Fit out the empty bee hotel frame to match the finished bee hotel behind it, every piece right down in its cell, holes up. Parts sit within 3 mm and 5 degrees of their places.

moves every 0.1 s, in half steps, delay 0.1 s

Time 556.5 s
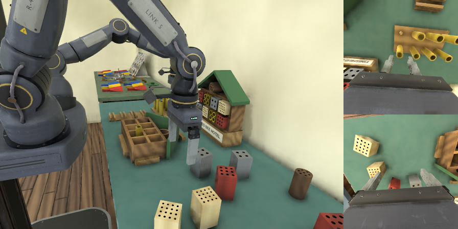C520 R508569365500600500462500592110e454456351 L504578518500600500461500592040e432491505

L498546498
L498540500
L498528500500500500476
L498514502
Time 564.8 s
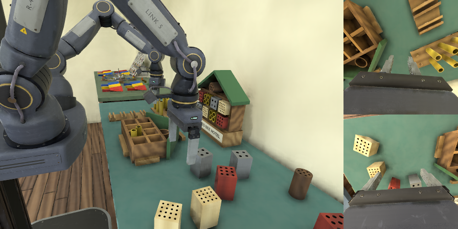C520 R508569365500600500462500592110e454456351 L480574495500600500517500599040e416474507

L520502602500522500500
L515502581502518500500
L510502560502514498500
L506506537502508498500
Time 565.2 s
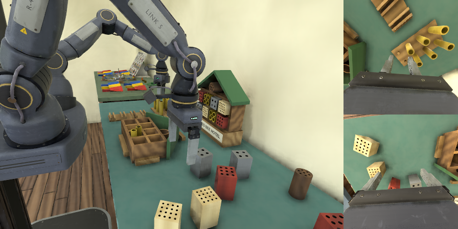C520 R508569365500600500462500592110e454456351 L485575518500600500534500594040e415481514

L504510523500506500500
L502508512
hold
hold
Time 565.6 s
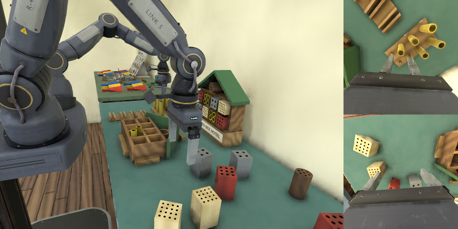C520 R508569365500600500462500592110e454456351 L487576524500600499538500592040e416485516

hold
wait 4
L498506498
L498514498
L498526500
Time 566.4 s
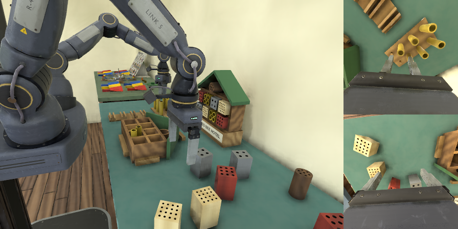C520 R508569365500600500462500592110e454456351 L487576524500600500538500592040e416485516

L498534500
L498538500
L496538499502500500500
L498530500
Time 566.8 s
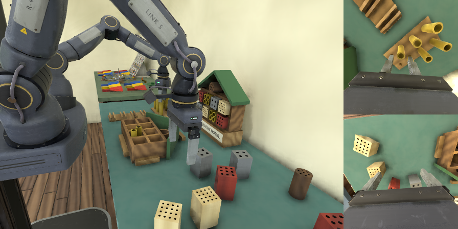C520 R508569365500600500462500592110e454456351 L487583524500600500538500592040e418488517

L498516498500500498476
hold
L498502500500500500500
hold
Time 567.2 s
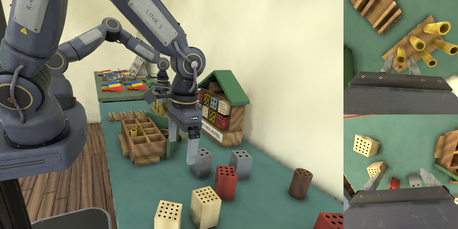C520 R508569365500600500462500592110e454456351 L486587524501600500538500592039e419489517

hold
hold
L498500500
L498492500
L498478500500500500490
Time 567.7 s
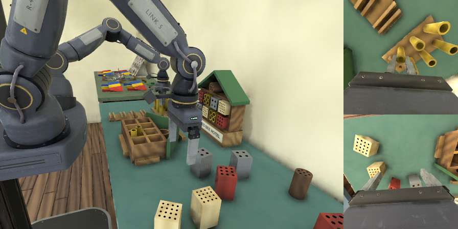C520 R508569365500600500462500592110e454456351 L486587524500600500538500592023e419490517

L498454498
L499436496
L496424485
L495420471e476460486
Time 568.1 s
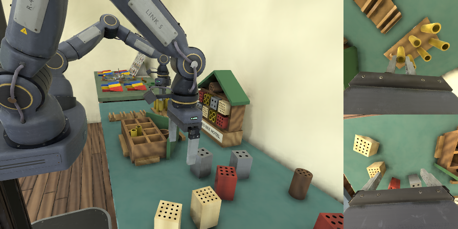C520 R508569365500600500462500592110e454456351 L486578523500600500538500592023e417485516

L490428448
L488448425
L484468398
L482486384
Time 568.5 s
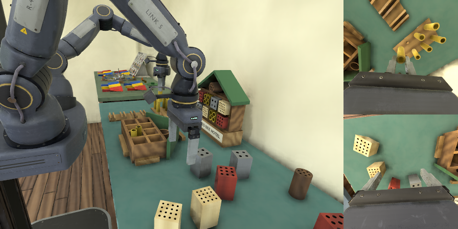C520 R508569365500600500462500592110e454456351 L485563513500600500538499592023e412475511

L481496377
L481500377
L482502373
L482502375
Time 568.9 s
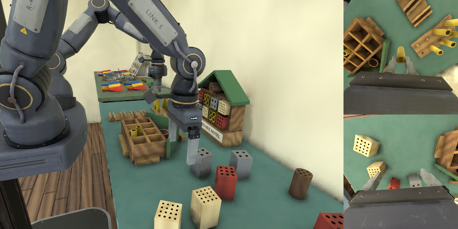C520 R508569365500600500462500592110e454456351 L481561486500600501538499592023e413468503

L481502377e522492463
L481502377
L481502377
L483500378
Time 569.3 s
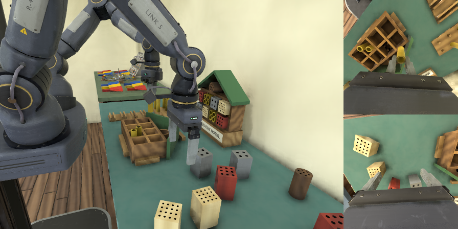C520 R508569365500600500462500592110e454456351 L477561459500600501538499592023e418466493

L482502384
L484504398
L486508421
L490514440
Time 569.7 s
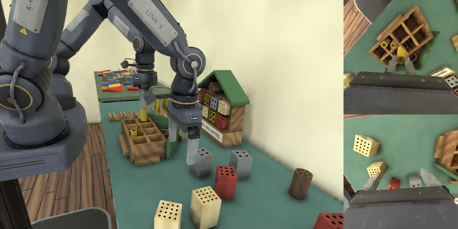C520 R508569365500600500462500592110e454456351 L474562434500600501538499592023e424465481

L492518460
L496518475
L498514488
L499506496
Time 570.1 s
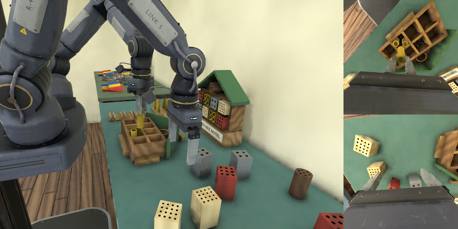C520 R508569365500600500462500592110e454456351 L472565424500600500538500592023e428467475

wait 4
L498500502
hold
L498502502
L498502502
hold
hold
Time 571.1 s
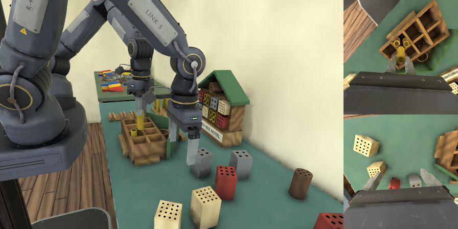C520 R508569365500600500462499592110e454456351 L472565423500600500538500592023e429467474

L498502500
L498506500
L498510502
L498512502
L498512502e508508503
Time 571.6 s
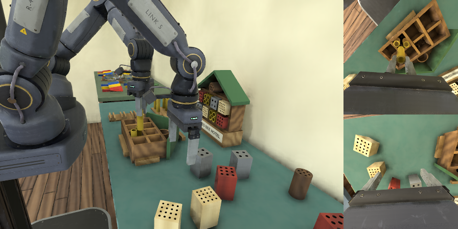C520 R508569365500600500462499592110e454456351 L472566424500600500538500592023e429467474

L496512499
L496512501
L496510501
L496510501
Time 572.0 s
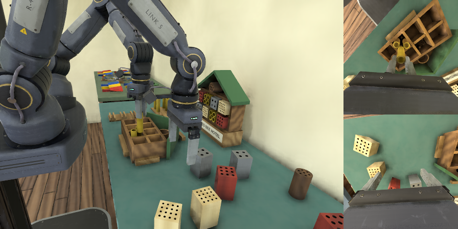C520 R508569365500600500462499592110e454456351 L472569424500600500538500592023e430468475

L496512501
L498514500
L498512500
L498512500
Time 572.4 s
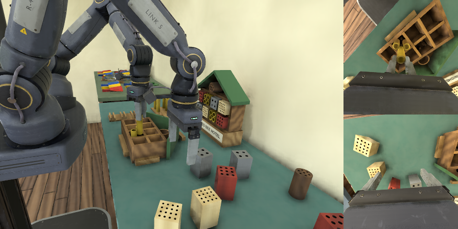C520 R508569365500600500462500592110e454456351 L471571424500600500538500592023e431469474

L498512500
L498510500
L498506500
hold
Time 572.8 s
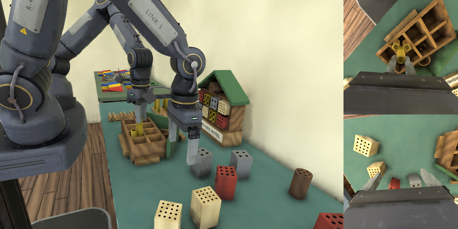C520 R508569365500600500462499592110e454456351 L471573424500600500538500592023e432470474

hold
L498510500
L498522500
L500538502
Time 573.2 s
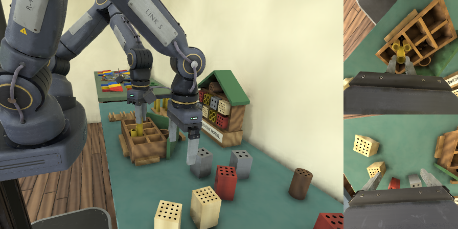C520 R508569365500600500462500592110e454456351 L471575424500600500538500592023e432470474

L500550502
L498548500
L498540498
L498524500
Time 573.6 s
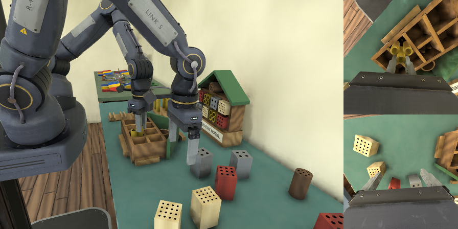C520 R508569365500600500462500592110e454456351 L472584424500600500538500592023e437474471

L500510500500500500515
L498504500500500500506
hold
hold
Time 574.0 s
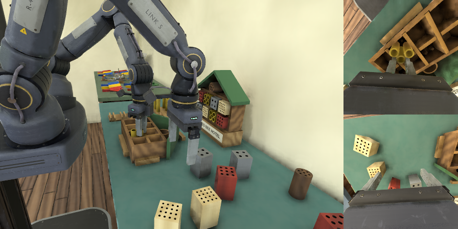C520 R508569365500600500462500592110e454456351 L472587424500600500538500592023e438476471

hold
hold
L498498502
L498490502
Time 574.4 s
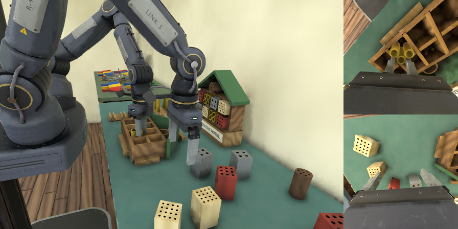C520 R508569365500600500462499592110e454456351 L472587424500600500538500592029e438476471

L498478500
L500458500
L501446506
L502456523e477482529
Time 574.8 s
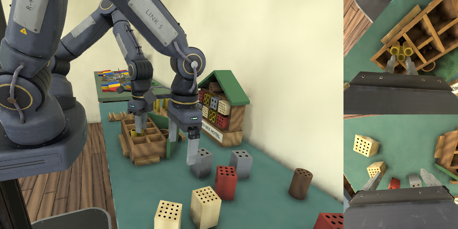C520 R508569365500600500462499592110e454456351 L472582424500600500538500592029e436473472

L507474544500500500511e482492538
L515490571e480496547
L519498594e479502555
L523502611e476506563
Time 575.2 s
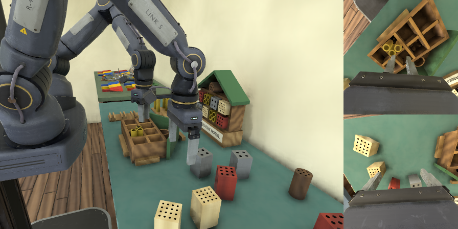C520 R508569365500600500462499592110e454456351 L474575433500600500538500592036e431471480

L527502622e473508565
L528502628e474510563
L527500624e477514557
L526500628
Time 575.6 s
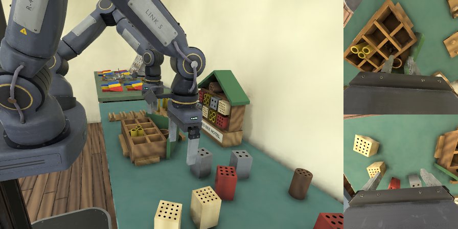C520 R508569365500600500462499592110e454456351 L480575459500600500538500592040e425472494

L527502624
L527502624
L528502626
L526500626
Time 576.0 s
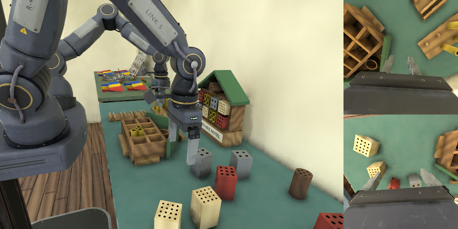C520 R508569365500600500462499592110e454456351 L487575487500600500538500592040e421477505

L527500624
L525500620
L525502611
L518502586
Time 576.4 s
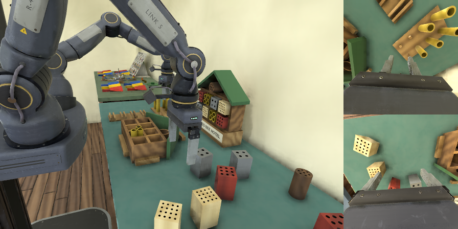C520 R508569365500600500462500592110e454456351 L493575515500600500538500592040e421485512

L513502567
L507506544
L504512525
L502508512
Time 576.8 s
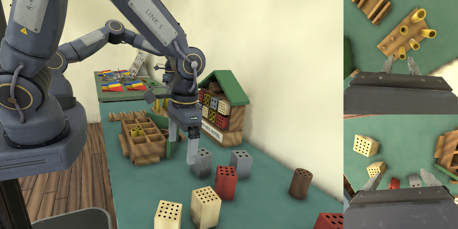C520 R508569365500600500462500592110e454456351 L496575530500600500538500592040e424492515

L499504504
hold
hold
L500500500
hold
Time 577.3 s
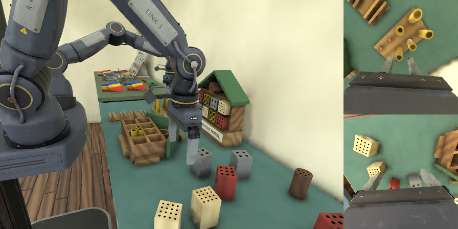C520 R508569365500600500462500592110e454456351 L497576532500600500538500592040e424494515

hold
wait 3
L496500497
hold
hold
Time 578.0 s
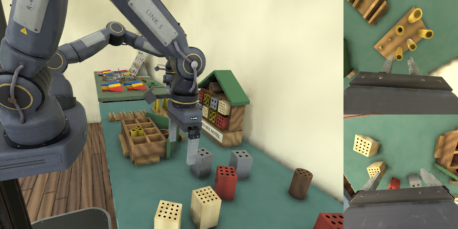C520 R508569365500600500462500592110e454456351 L497576532500600500538500592040e424494515

hold
L501510496
L501522492
L499538494e505520507
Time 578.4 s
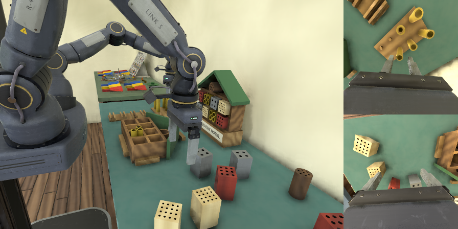C520 R508569365500600500462500592110e454456351 L497578531500600500538500592040e425494515

L499548496e504528511
L498540500e505522507
L498528498500500500476
L498514500
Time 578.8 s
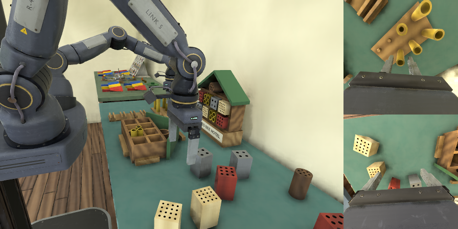C520 R508569365500600500462500592110e454456351 L497586531500600500538500592040e426499516

hold
hold
hold
hold
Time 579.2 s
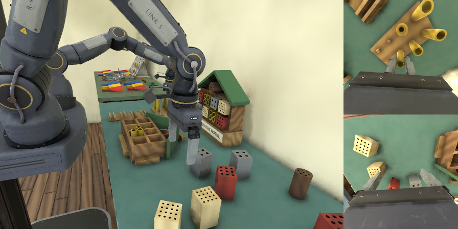C520 R508569365500600500462500592110e454456351 L497587531500600500538500592023e426500516

hold
L498490498
L498474498500500500490
L498450500
L498432498
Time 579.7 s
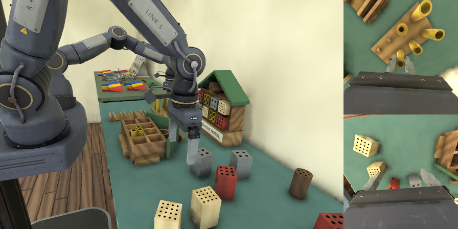C520 R508569365500600500462500592110e454456351 L497585531500600500538500592023e426498516

L495420483
L487418466
L477430442
L469452418
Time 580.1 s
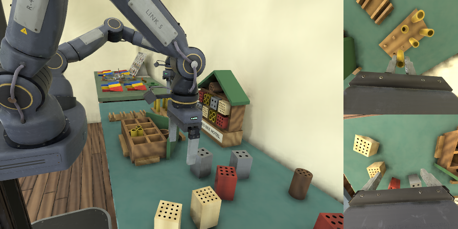C520 R508569365500600500462500592110e454456351 L496568527500600501538500592023e422488514

L462474397
L458490384
L455498377e476458476
L453500375
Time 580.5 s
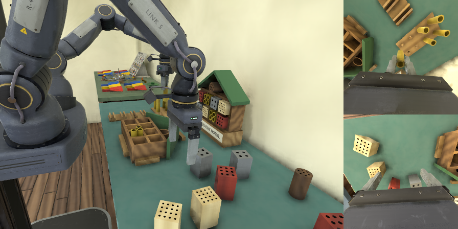C520 R508569365500600500462500592110e454456351 L489561506500600501538499592023e415475508

L453502375498500500500
L454500373
L455500375
L457500380
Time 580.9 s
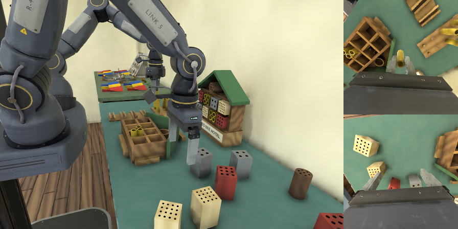C520 R508569365500600500462500592110e454456351 L478561478500600500538500592023e412467501

L457502380
L455502379
L456500382
L462502395e523494459
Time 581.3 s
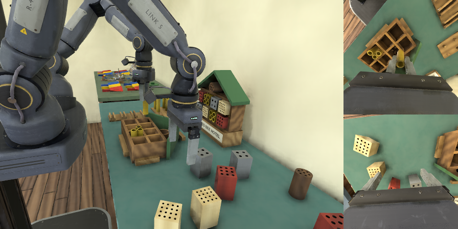C520 R508569365500600500462500592110e454456351 L469561451500600500538500592023e414462491

L468508412e524500465
L476512437
L482518459
L490520474
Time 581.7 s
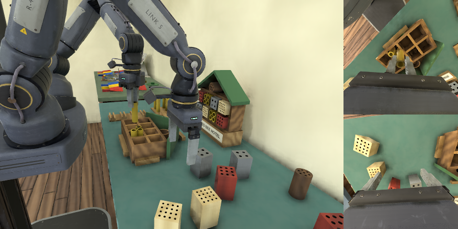C520 R508569365500600500462500592110e454456351 L462562432500600500538500593023e419462482

L494514487
L497506495
hold
hold
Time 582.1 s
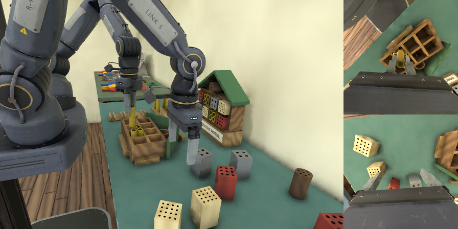C520 R508569365500600500462500592110e454456351 L460565428500600500538500592023e421462480

L496502499
L494506501
L494510501
L496512501
L500512500
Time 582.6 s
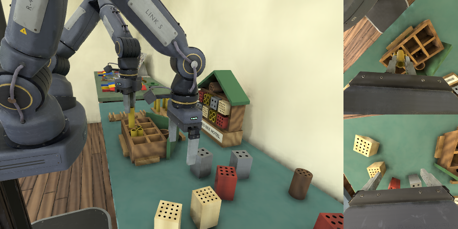C520 R508569365500600500462500592110e454456351 L460566429500600500538500592023e421462480

L500512500
L500512500
L500512498
L502512498
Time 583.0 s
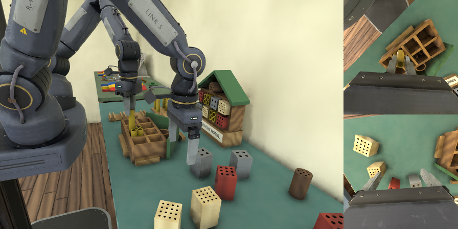C520 R508569365500600500462500592110e454456351 L460568429500600500538500592023e423463479

L500512500
L500512500
L498512500
L498512500
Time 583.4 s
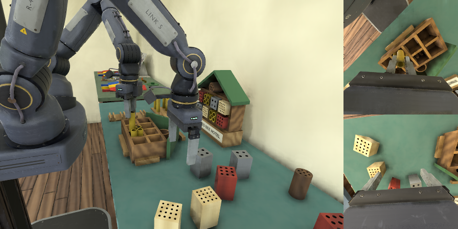C520 R508569365500600500462500592110e454456351 L460571428500600500538500592023e424464479

L498514500
L498512500
L498508500
hold
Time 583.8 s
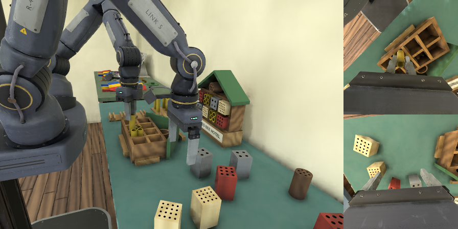C520 R508569365500600500462500592110e454456351 L460573428500600500538500592023e426465478

hold
L498504500
L498512502
L498522502
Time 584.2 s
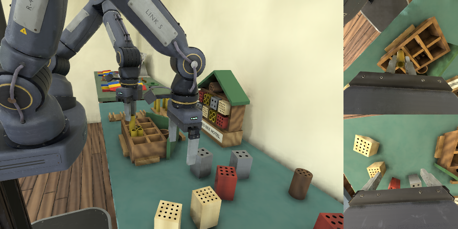C520 R508569365500600500462500592110e454456351 L460574428500600500538500592023e426466478

L498538500
L498552500
L496548501
L496538501
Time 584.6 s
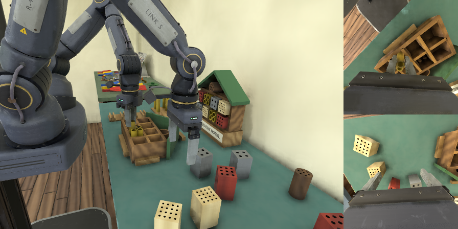C520 R508569365500600500462500592110e454456351 L460581428500600500538500592023e430469476

L498524500
L498512500500500500515
L498504500500500500506
hold
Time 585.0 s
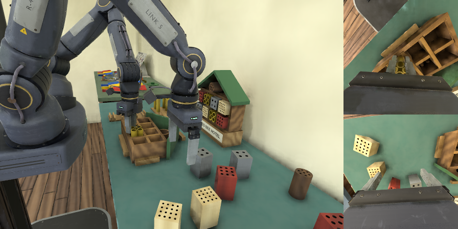C520 R508569365500600500462500592110e454456351 L460587428500600500538500592023e433471474

hold
L498500500
L498490500
L498476502
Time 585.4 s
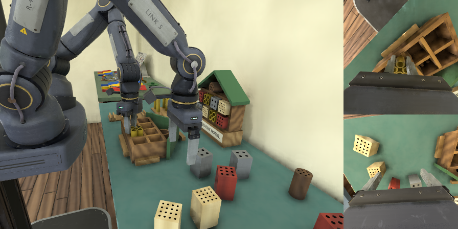C520 R508569365500600500462499592110e454456351 L460587428500600500538500592029e433471474

L498460502
L501450506500498500500e472480522
L502458523500494500500e471484530
L505472543500492500511
